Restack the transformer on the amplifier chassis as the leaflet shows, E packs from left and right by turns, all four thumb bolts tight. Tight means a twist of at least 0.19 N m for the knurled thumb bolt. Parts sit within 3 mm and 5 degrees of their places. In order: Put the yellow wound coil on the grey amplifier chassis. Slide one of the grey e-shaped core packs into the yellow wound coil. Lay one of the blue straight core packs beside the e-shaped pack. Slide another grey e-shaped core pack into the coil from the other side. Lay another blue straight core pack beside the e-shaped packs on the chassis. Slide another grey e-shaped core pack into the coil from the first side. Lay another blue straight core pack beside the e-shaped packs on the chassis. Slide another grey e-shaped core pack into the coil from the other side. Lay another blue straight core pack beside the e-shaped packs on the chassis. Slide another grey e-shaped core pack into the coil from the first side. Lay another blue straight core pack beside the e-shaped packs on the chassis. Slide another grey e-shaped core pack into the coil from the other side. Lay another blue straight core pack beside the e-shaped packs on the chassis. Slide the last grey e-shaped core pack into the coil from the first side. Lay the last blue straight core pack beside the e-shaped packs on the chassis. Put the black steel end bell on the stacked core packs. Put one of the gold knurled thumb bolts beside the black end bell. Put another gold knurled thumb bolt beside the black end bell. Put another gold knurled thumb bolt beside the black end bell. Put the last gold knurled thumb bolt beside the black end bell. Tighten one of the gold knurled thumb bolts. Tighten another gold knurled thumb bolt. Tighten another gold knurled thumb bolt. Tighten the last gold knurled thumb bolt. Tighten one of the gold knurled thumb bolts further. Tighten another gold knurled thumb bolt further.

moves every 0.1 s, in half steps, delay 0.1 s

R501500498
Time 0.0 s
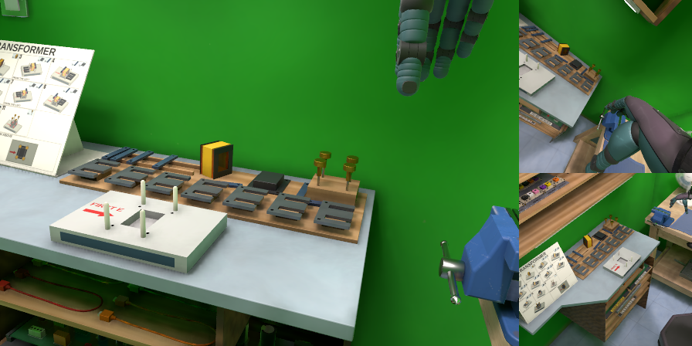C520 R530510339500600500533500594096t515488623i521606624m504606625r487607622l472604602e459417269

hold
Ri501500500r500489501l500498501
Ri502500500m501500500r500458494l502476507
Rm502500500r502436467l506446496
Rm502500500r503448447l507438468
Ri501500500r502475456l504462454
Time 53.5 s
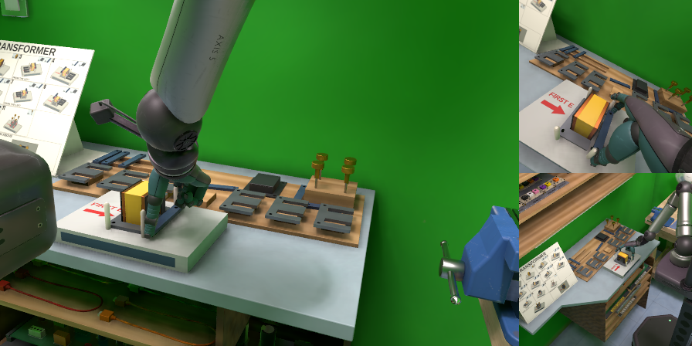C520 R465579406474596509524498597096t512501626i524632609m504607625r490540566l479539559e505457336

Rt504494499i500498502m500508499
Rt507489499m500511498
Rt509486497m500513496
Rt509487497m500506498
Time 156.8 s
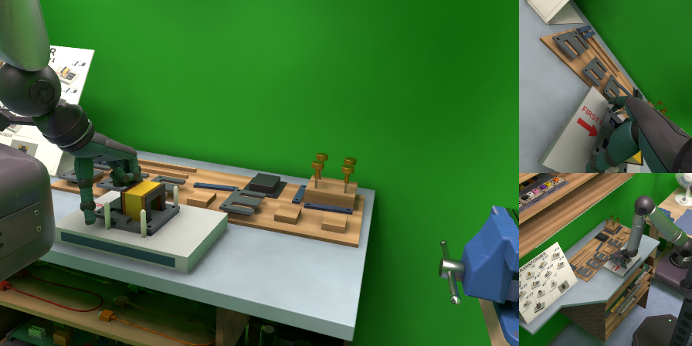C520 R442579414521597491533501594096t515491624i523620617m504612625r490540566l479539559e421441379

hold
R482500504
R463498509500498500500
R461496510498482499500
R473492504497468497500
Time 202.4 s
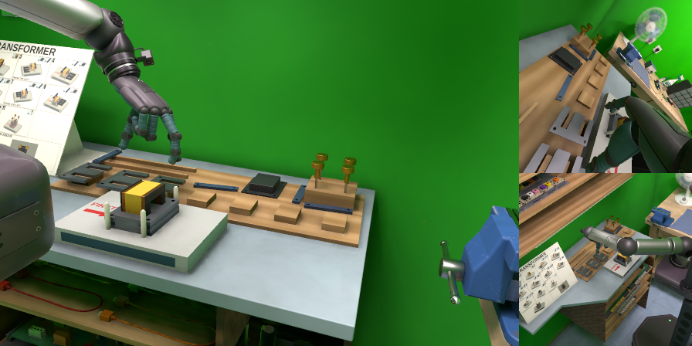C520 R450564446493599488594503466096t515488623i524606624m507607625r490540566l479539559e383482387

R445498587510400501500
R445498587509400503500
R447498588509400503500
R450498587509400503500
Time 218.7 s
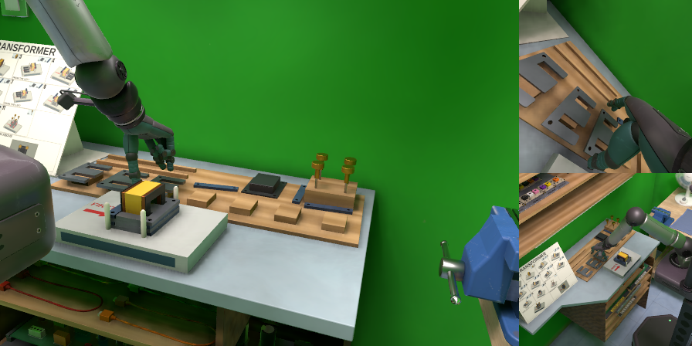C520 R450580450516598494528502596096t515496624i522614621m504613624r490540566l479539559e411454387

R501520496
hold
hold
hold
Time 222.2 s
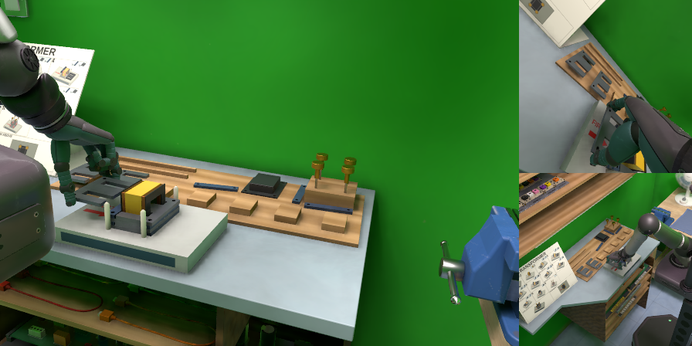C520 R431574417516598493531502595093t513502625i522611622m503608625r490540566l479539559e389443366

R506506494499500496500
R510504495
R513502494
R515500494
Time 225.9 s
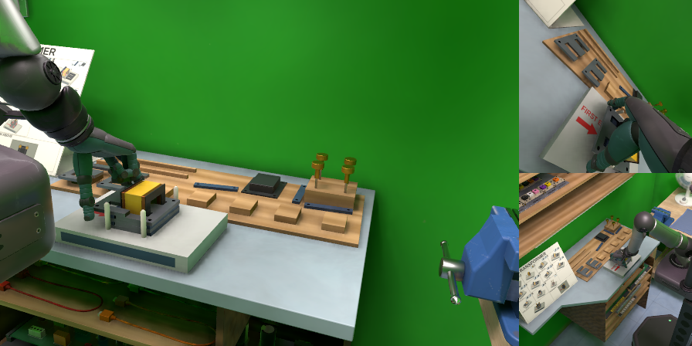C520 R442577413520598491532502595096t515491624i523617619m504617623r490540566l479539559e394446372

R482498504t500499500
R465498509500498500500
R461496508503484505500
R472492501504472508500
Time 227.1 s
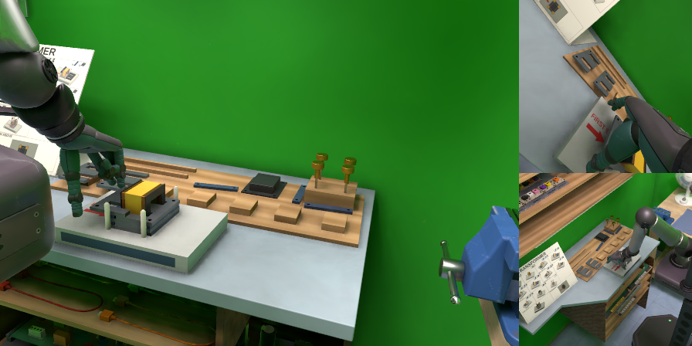C520 R435576415517598496518501598096t515493624i523617619m504611625r490540566l479539559e399442372

Rt500516500m500491500
Rt501513499m500494499
hold
Rm500498500
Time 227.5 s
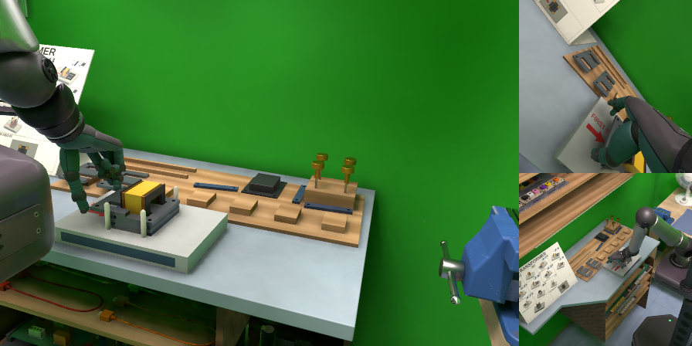C520 R435576415517598496518501598082t515511624i523617619m504599625r490540566l479539559e399442372

Rt500501500
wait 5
R508498496
R513498494
R520498492i500503498
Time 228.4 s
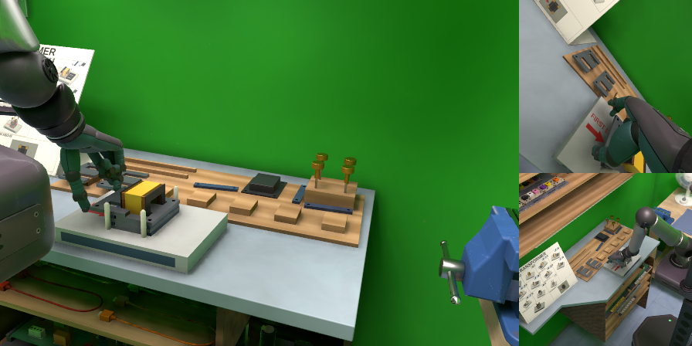C520 R436576415517598496518501598079t515513624i523617619m504598625r490540566l479539559e400442372

R522498491500502500500
R522498491
R522496491500502500500
R522496492m499499500
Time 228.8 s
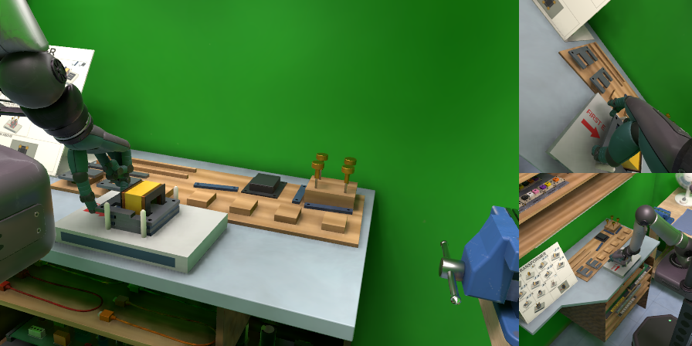C520 R439576414517598496519501598079t515513624i522616619m504598625r490540566l479539559e402442373

R522496492500502500500
R517498493t499501501
R513498494m499499500
Re497504503
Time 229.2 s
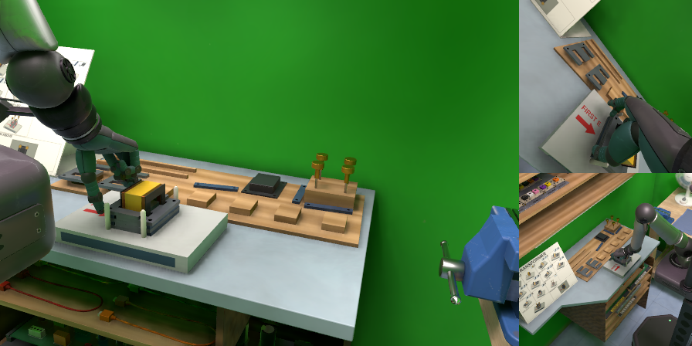C520 R442575413517598495520501598078t515513625i522616620m504597625r490540566l479539559e405441374

Rt499500500
Rt500500499m501500500
hold
hold
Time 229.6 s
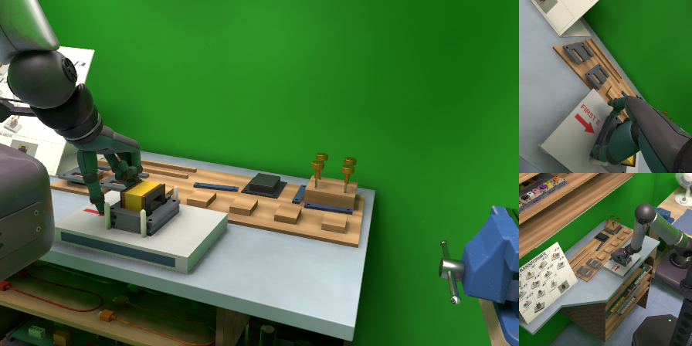C520 R443575413517598495520501598078t515514624i522616620m504597625r490540566l479539559e405441374

R503500499502498501500
R503498499502496501500
hold
R501498496500498500500t500499501
hold
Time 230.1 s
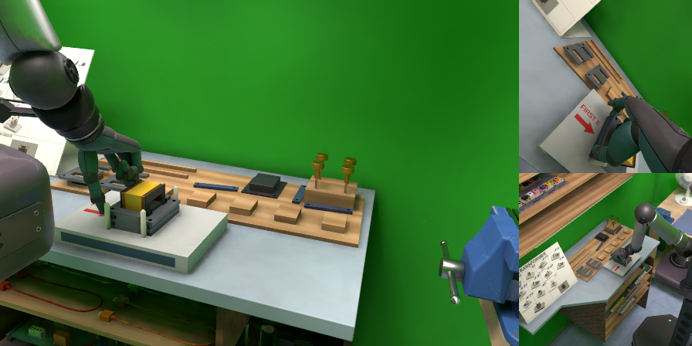C520 R443575413517599496518501598078t515514624i522616620m504597625r490540566l479539559e406441374

Rt500499500
hold
R501496498t500486499i501482505m502498500
R491480501t500486500i501481506
R487460506
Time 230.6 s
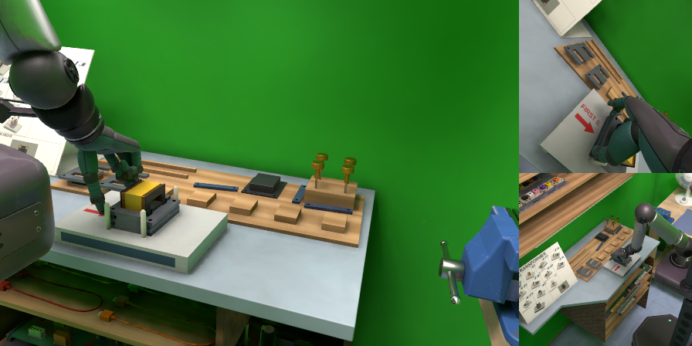C520 R443575413517598496518501598080t515511624i523614621m505597625r490540566l479539559e406441374

R506438519i500492501
R540428537501502503500i500496500
R581446561502504507500
R612472582503506509500
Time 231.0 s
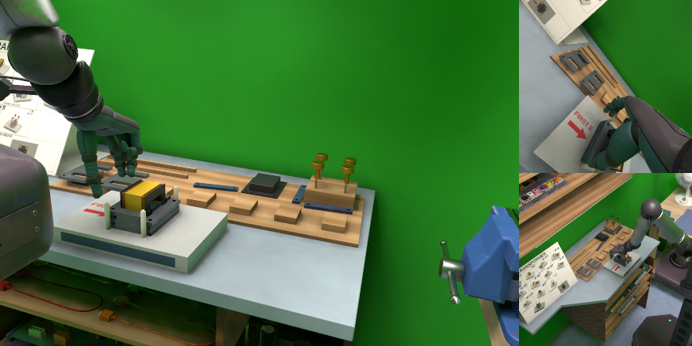C520 R444566416517599496518501598081t515499624i523595625m506595625r490540566l479539559e409434367

R627492593503506509500
R632496597503506509500
R630498596503506509500
R631496595504506508500
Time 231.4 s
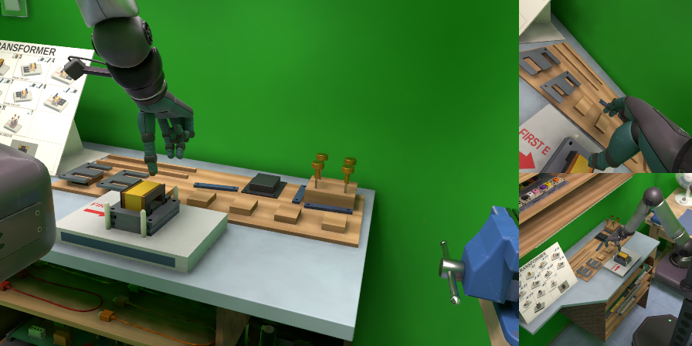C520 R464563432511599496521501598081t515499624i523595625m506595625r490540566l479539559e435433371

R631498595504506508500
R633498595506506508500
R633502595505506510500
R628512591505506510500
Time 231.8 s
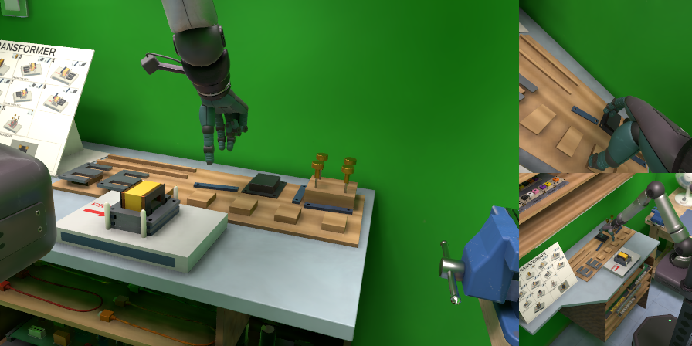C520 R487563450506600498524501597081t515499624i523595625m506595625r490540566l479539559e464442372

R606538574504506508500
R579564554504506506500
R542572531
R516562514
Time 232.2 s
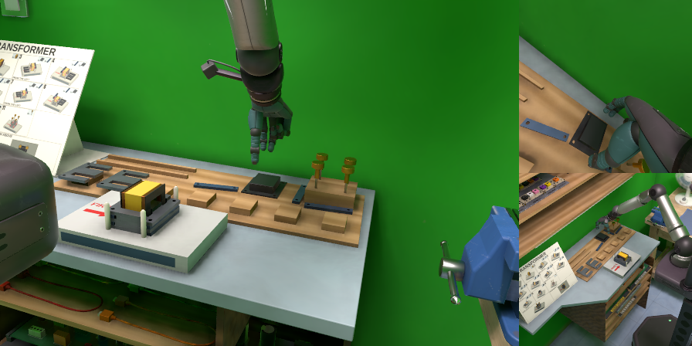C520 R507569464500600499528501596081t515499624i523595625m506595625r490540566l479539559e485460372

R501536504
R498516499
hold
hold
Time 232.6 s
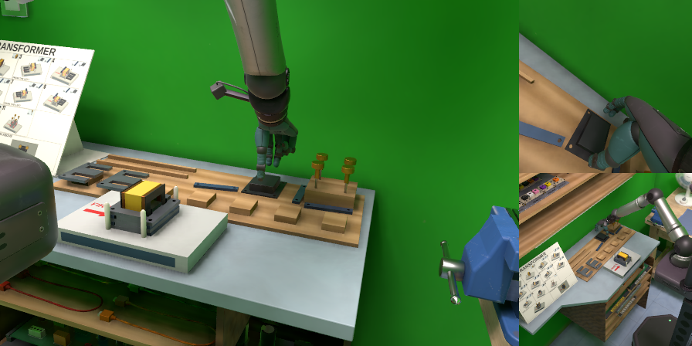C520 R509577467500600500529500596081t515499624i523595625m506595625r490540566l479539559e487467375

hold
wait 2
R496498499
hold
hold
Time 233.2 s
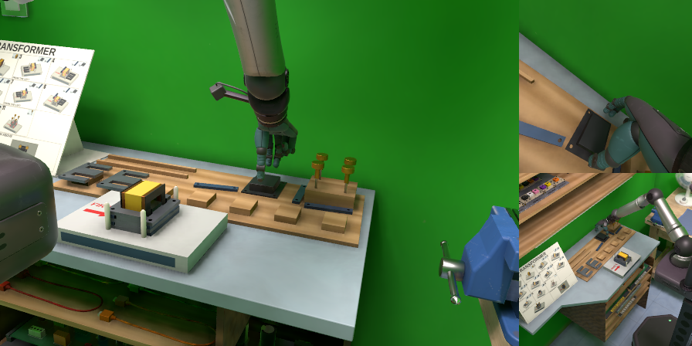C520 R509577467500600500529500596081t515499624i523595625m506595625r490540566l479539559e487467375

hold
R496516499
R496532501
R496542501
R498536499
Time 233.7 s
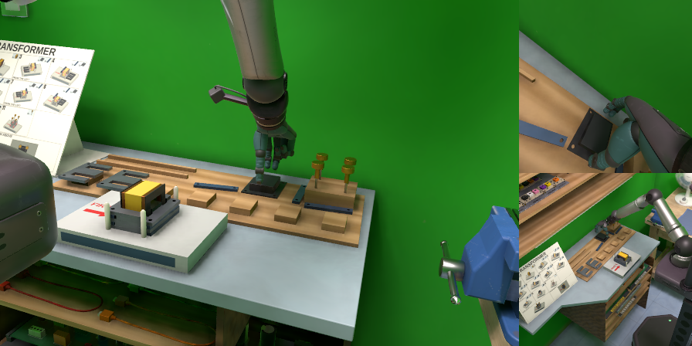C520 R508580467500600500529500596081t515499624i523595625m506595625r490540566l479539559e487468376

R499520497500500500500
R499508497
hold
hold
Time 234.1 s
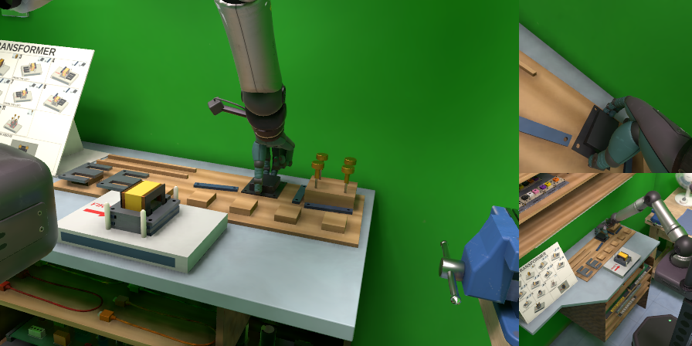C520 R508585467500600500529500596081t515499624i523595625m506595625r490540566l479539559e487472377

hold
R501498498t500511500i500487500m500488500
hold
Rt500511500i500489500m500488500
Rt500499500i500499500m500500499
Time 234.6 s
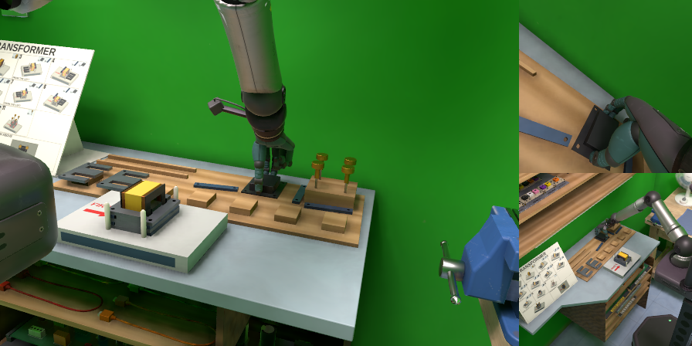C520 R508585467500600500529500596066t515506625i523586625m506587625r490540566l479539559e487472378

Rt500507500i500497500m500498499r500500499l500500499
Rt501516500i500493500m500494499r500500497l500500497
Rt501522499i499490500m500491499l501500497
Rm500491499r500500497
Rt501521498i499489499m500490499r500500497l501501498
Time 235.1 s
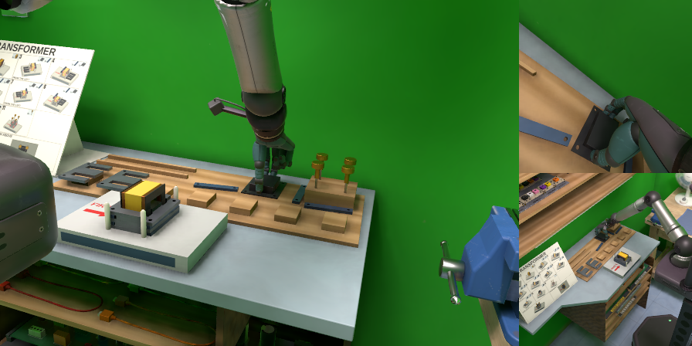C520 R508585467500600500529500596064t515507625i524585625m506585625r490540563l479539557e487472378

Rl501500498
Rr500500497l500500498
Rr500500497l500500498
hold
Rr500501498l500501498
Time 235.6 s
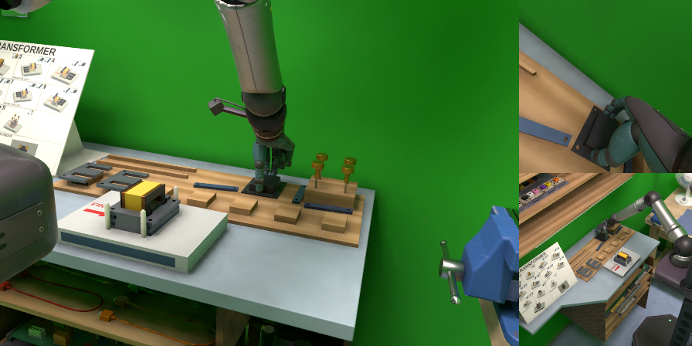C520 R508585467500600500529500596063t515507625i524585625m506585625r490540559l479540553e487472378

R499490497
R499474497
R510466495r499501499l500501499
R529470489
R537490485
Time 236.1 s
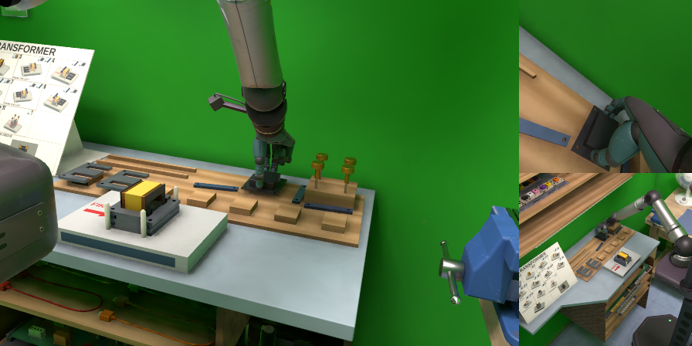C520 R508582467500600500529500596063t515507625i524585625m506585625r490541557l479541552e487470376

R527512488r500501499
R510524495500498500500
hold
R498506499
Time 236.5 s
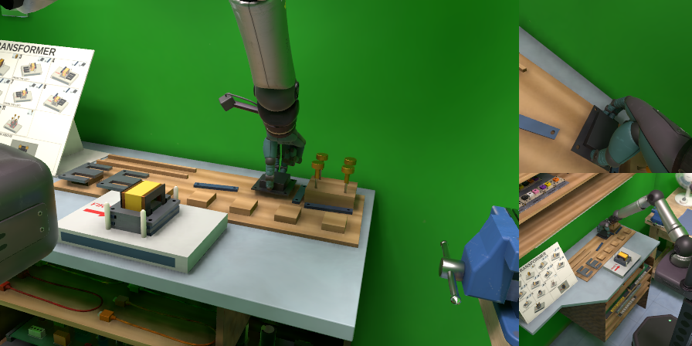C520 R513583465500600500528500596063t515507625i524585625m506585625r490542556l478542551e491472374

hold
hold
hold
R499502497
R499504497
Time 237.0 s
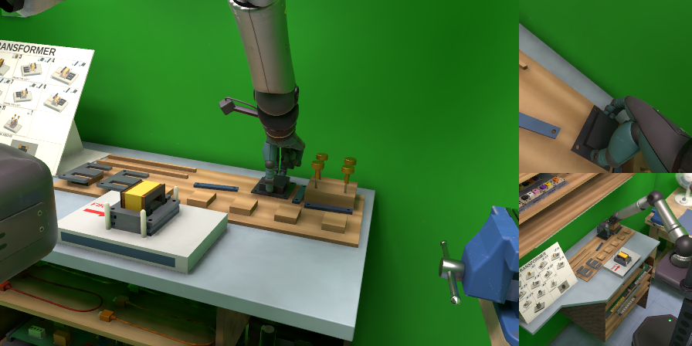C520 R513584465500600500528500596063t515507625i524585625m506585625r490542556l478542551e491473374

R499506497
R498506499
hold
R499504497
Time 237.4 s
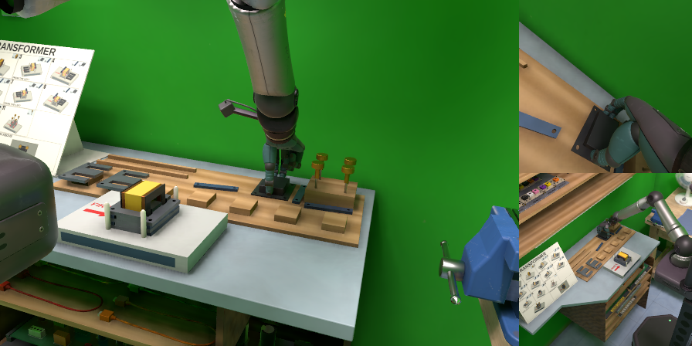C520 R513585465500600500528500596063t515507625i524585625m506585625r490542556l478542551e491474374

R499498497
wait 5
Rt501514499i500493500m500493499
Rt500503500i500498500m500498500
Rt500499500i500502500m500502500
Rt500497500i500504500m500504500
Rt500494500i500508500m500508500r500500501l500500501
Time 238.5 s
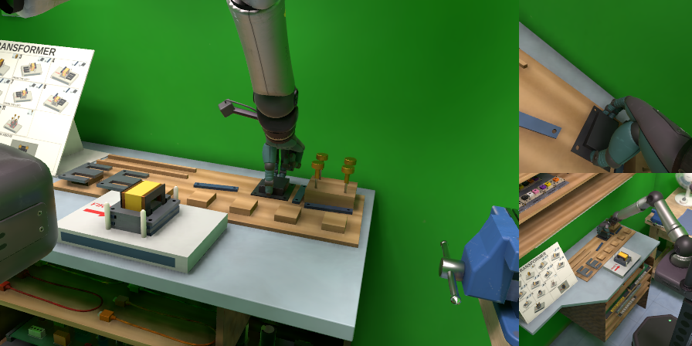C520 R513585465500600500528500596067t515505624i524586625m507586625r490542556l478542551e491474374

Rt500491500i500510500m500509500r500499502
Rt500494500i500507500r500498506l501498505
Rt500498500r500499504l500499504
hold
